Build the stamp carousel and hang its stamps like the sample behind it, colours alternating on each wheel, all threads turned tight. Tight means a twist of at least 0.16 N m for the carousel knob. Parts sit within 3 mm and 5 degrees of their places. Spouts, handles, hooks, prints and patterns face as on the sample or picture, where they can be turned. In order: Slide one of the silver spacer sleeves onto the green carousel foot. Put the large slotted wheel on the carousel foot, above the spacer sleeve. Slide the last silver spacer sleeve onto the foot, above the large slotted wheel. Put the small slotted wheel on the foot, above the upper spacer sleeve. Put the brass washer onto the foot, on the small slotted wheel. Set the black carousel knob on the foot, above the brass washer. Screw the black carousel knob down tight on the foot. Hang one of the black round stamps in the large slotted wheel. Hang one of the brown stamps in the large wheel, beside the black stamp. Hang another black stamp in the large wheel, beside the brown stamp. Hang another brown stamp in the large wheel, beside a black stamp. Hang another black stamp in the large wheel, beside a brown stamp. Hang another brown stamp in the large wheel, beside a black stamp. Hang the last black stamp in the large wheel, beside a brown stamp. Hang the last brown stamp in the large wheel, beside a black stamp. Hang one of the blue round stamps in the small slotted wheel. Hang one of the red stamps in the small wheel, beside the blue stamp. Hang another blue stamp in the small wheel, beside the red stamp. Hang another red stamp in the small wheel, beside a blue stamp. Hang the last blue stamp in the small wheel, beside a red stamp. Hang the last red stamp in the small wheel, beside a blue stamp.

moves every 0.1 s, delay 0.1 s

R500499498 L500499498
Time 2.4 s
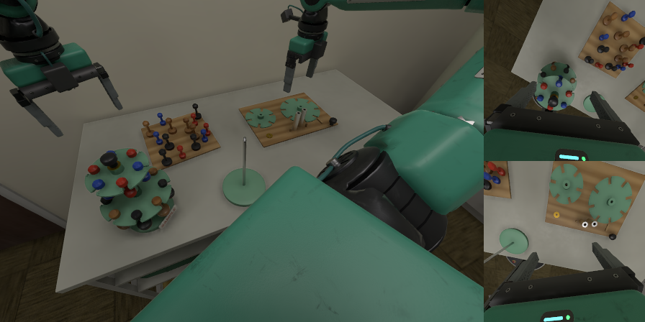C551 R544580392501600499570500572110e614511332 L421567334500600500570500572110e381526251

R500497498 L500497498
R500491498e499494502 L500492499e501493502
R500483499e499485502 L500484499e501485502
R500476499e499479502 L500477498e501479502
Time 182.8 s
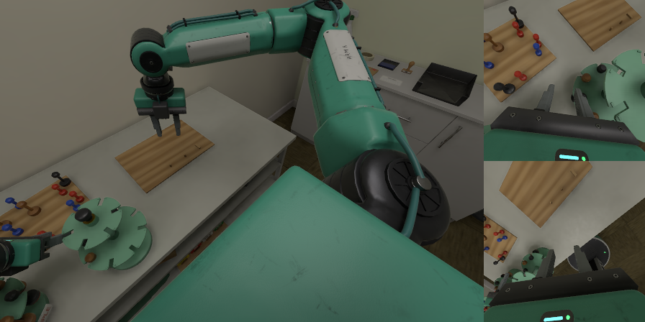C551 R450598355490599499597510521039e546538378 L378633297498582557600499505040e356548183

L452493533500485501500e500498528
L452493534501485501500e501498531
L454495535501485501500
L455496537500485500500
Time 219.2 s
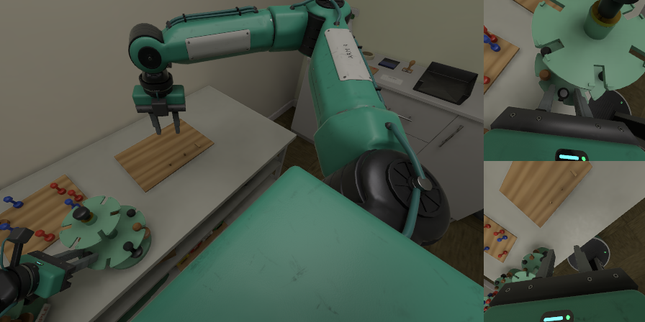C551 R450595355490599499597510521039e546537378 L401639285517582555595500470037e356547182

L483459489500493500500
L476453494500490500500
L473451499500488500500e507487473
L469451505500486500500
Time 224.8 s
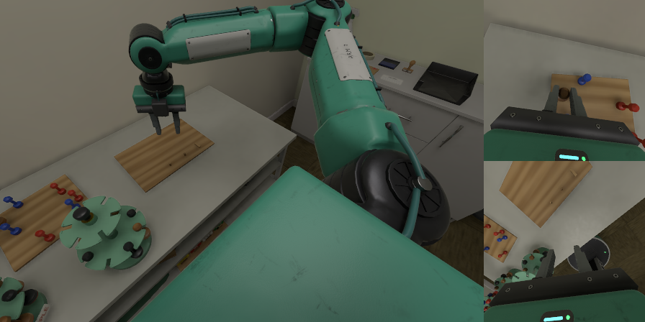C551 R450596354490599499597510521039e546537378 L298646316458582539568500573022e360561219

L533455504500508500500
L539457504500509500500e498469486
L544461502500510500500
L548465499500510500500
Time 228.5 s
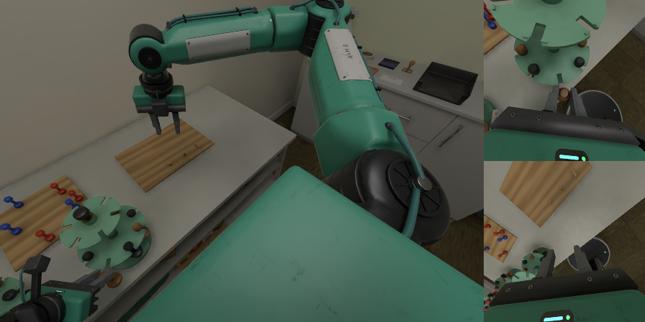C551 R450596355490599499597510521039e546537379 L417639275506582557599500489022e356563176

L496499516
L497499515
L496499513
L493500507501502500500
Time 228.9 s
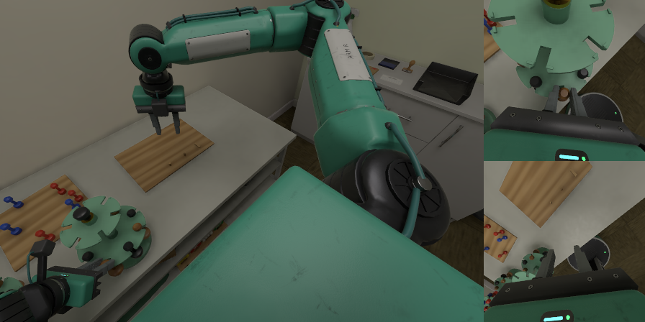C551 R450596355490599499597510521039e546537378 L415640281506582557599500489022e356563182

L489501501501504500500
L490501498500504500500
L493502498500503500500
L497501499
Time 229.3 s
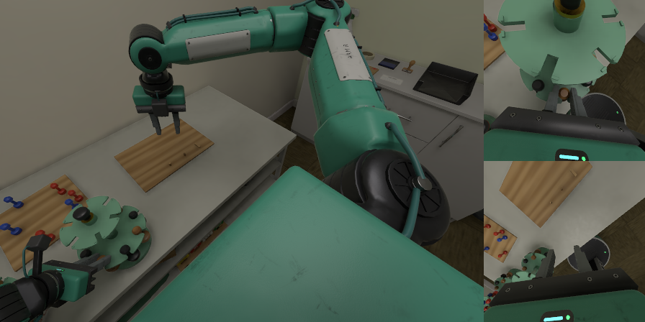C551 R450596355490599499597510521039e546537378 L411640283509582557599500486022e356560181

L499500499500500500515
L501500499
hold
hold
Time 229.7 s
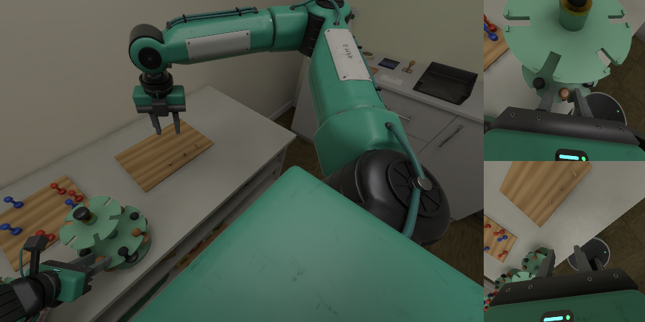C551 R450596355490599499597510521039e546537378 L410641283510582557599500484037e356560181

hold
hold
L500491494
L498483489
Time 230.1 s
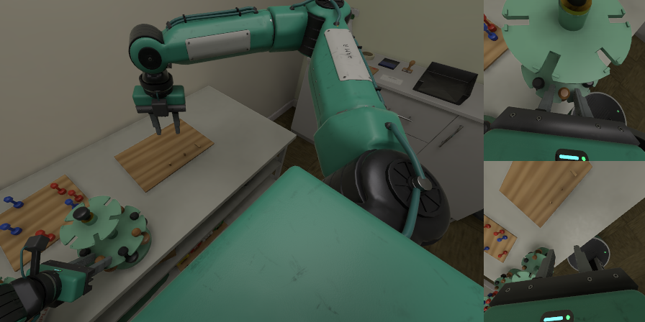C551 R450596355490599499597510521039e546537378 L410640283510582557599500484037e356560181

L490477488500498501500
L481475493500495501500
L468473501500491500500e503479484
L457473508500487500500e503479489
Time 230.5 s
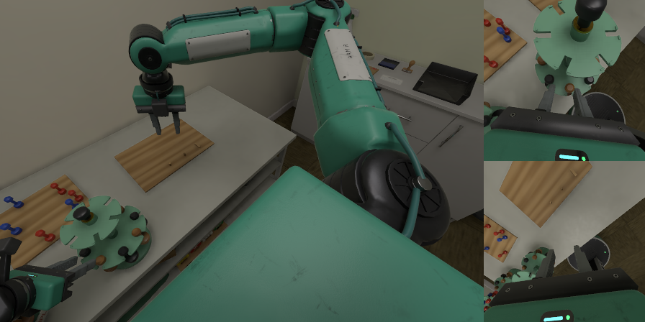C551 R450596355490599499597510521039e546537379 L404631280506582557599500489037e357554174

L451472510500485500500
L450472511500485500500
L449472511500485500500
L449473511500484500500
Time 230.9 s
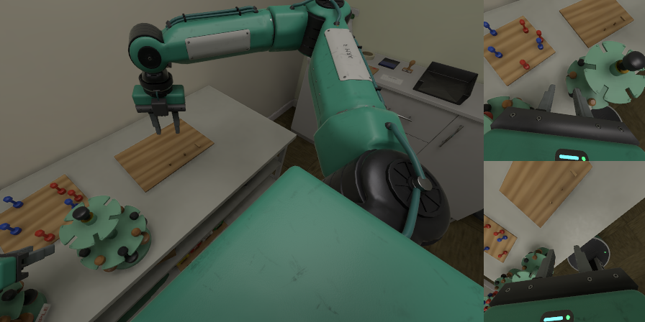C551 R450595355490599499597510521039e546537378 L384619284495582557600500510037e358547168

L449476513500484500500e500488506
L448480516500483500500e498489512
L448489520500483501500e497492522
L449498523500483501500
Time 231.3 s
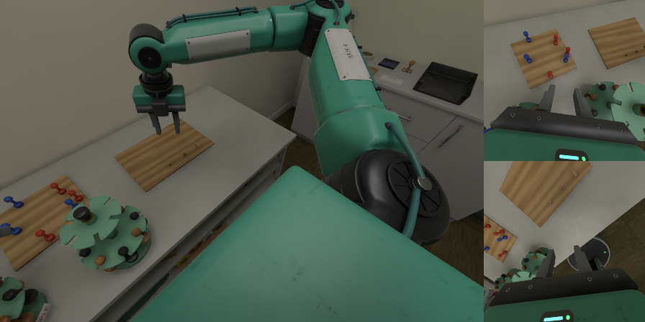C551 R450596355490599499597510521039e546538379 L361611290482582554594499533037e358542170

L452508526500483501500
L455515529500483500500
L458522531500484500500
L460525531500484501500
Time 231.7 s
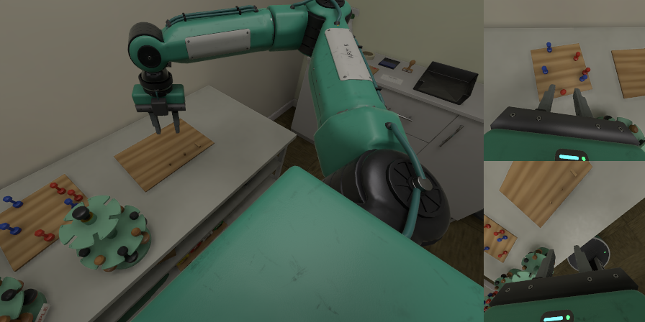C551 R450595355490599499597510521039e546537378 L341614302469582548584499555037e357542183

L461527531501485501500e500515550
L462527531501485501500e503516551
L462526531500485501500
L463527530500485501500
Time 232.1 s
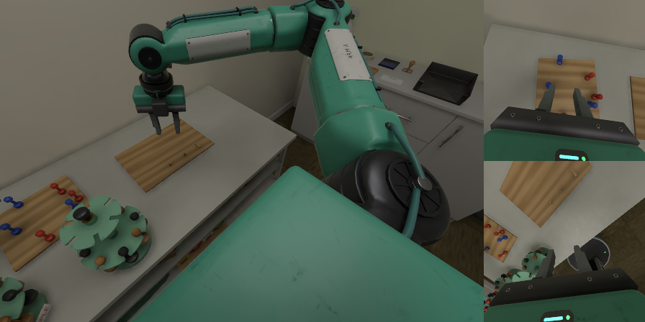C551 R450596354490599499597510521039e546537378 L324626315459582540570500572037e356548202

L464525529500486501500
L467525526500487501500
L473523521500490501500
L480521515501494500500
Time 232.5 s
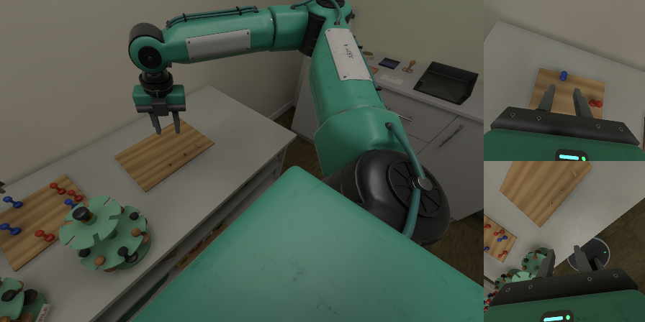C551 R450595354490599499597510521039e546537378 L309636326452582531554500584037e361557223

L487516509
L493512504500499501500
hold
L501501500
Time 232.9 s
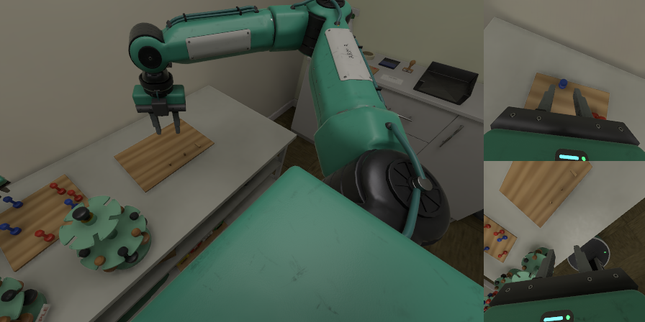C551 R450595354490599499597510521039e546537378 L304643330451582529551500586037e365565232

hold
hold
L497505500
L494511502
L492516503
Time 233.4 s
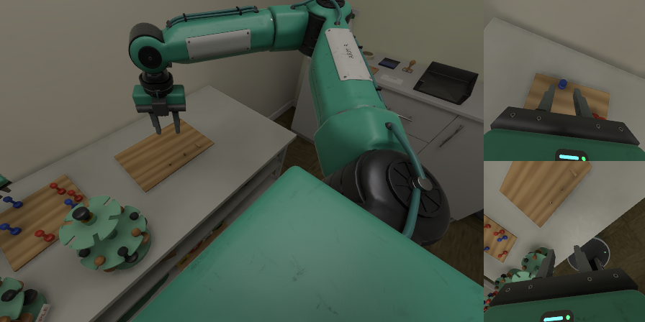C551 R450595354490599499597510521039e546537378 L303644331450582529551500586037e366566234

L491517505
L491516504
L493513504
L494510502
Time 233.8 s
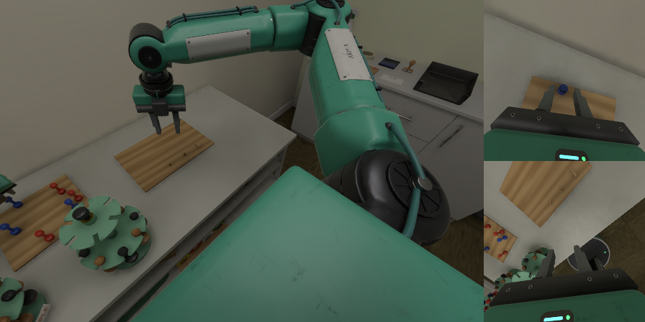C551 R450595354490599499597510521039e546537378 L299651333451582529551500586037e371574240

L497507501
L499502499
hold
hold
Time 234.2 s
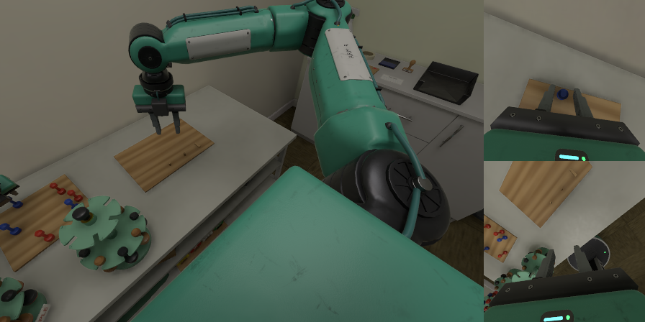C551 R450595354490599499597510521039e546537378 L297655334451582529551500586037e376579246

L502498498501500500478
hold
L502498497500500500500
hold
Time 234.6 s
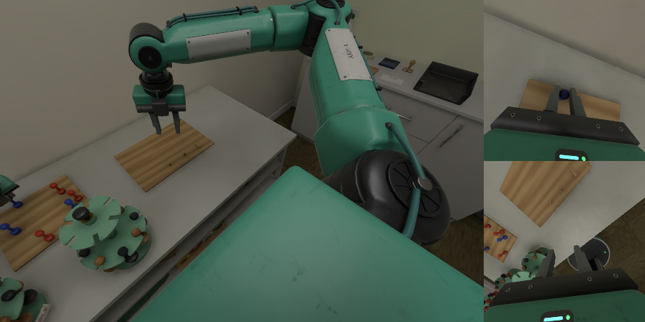C551 R450595354490599499597510521039e546537378 L297655334451582529551500586019e376579246

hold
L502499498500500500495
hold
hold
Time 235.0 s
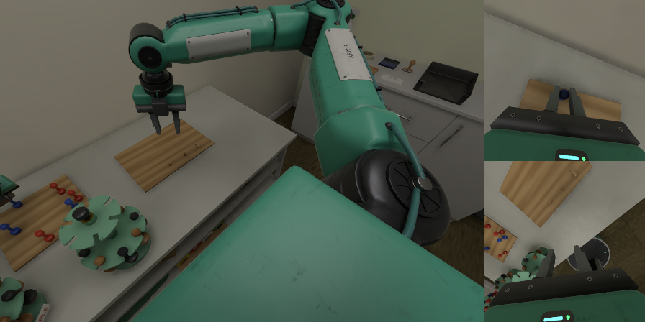C551 R450595354490599499597510521039e546537378 L297655334451582529551500586019e376579246

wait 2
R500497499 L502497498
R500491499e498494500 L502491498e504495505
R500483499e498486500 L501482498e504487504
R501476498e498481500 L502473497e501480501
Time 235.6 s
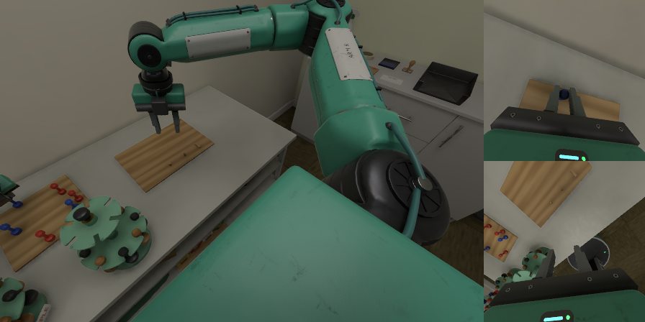C551 R450595354490599499597510521039e546538378 L297654334451582529551500586019e376579246

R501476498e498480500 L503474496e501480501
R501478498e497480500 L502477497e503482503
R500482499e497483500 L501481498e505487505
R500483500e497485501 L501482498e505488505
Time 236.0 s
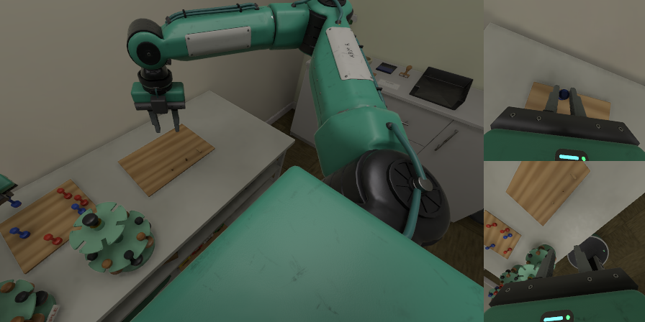C551 R450593354490599499597510521039e546537378 L297653334451582529551500586021e375578245

R500481499e497483501 L502480498e505485504
R501479498e498481501 L502479497e505484505
R501478498e498479500 L502477497e504482505
R501480499e497481500 L502480497e505485505
